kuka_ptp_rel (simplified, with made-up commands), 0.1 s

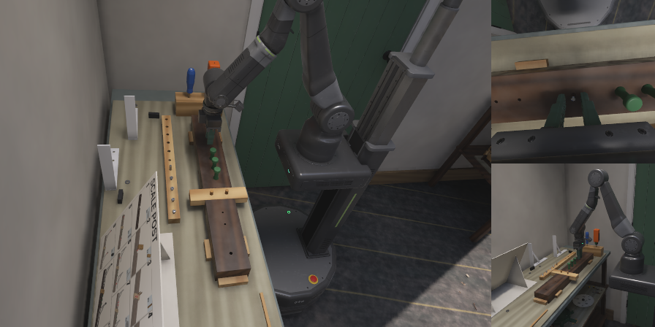R joints 0 38 107 0 35 0, 448 -67 86, 0 0 -100, 0 100 0, 24. Torso joints 522. Base. Camera 645 829 871, -27 -67 -69, -96 21 17

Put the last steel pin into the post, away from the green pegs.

PTP_REL {A1 -0.72, A2 -0.11, A3 -1.42, A4 -0.01, A5 1.52, A6 0.73}
